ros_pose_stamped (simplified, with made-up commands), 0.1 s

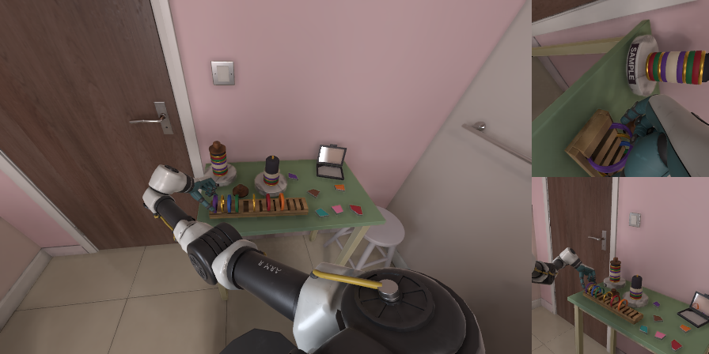R 604 -274 58, -50 -40 -77, 79 -58 -21, 52, tips 15 1 125, 15 92 126, 6 44 75, -10 40 66, -21 39 60. Head -41 38. Camera 92 -60 650, 55 -52 -66, -66 -75 5
pose: {position: {x: 0.6037, y: -0.2741, z: 0.0583}, orientation: {x: 0.824, y: 0.453, z: -0.336, w: 0.058}}
gripper: {position: 0.0524}
thumb: {thumb_x: 0.0153, thumb_y: 0.0006, thumb_z: 0.1247}
index: {index_x: 0.0149, index_y: 0.0925, index_z: 0.1256}
middle: {middle_x: 0.0062, middle_y: 0.0435, middle_z: 0.0747}
ring: {ring_x: -0.0099, ring_y: 0.0401, ring_z: 0.0664}
little: {little_x: -0.0214, little_y: 0.0391, little_z: 0.0599}
head: {pan: -0.722, tilt: 0.662}

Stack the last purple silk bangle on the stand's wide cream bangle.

pose: {position: {x: 0.6041, y: -0.2742, z: 0.0549}, orientation: {x: 0.824, y: 0.454, z: -0.335, w: 0.058}}
gripper: {position: 0.0528}
thumb: {thumb_x: 0.0152, thumb_y: 0.0003, thumb_z: 0.1247}
index: {index_x: 0.0149, index_y: 0.0927, index_z: 0.1256}
middle: {middle_x: 0.0062, middle_y: 0.0435, middle_z: 0.0750}
ring: {ring_x: -0.0097, ring_y: 0.0402, ring_z: 0.0668}
little: {little_x: -0.0211, little_y: 0.0385, little_z: 0.0594}
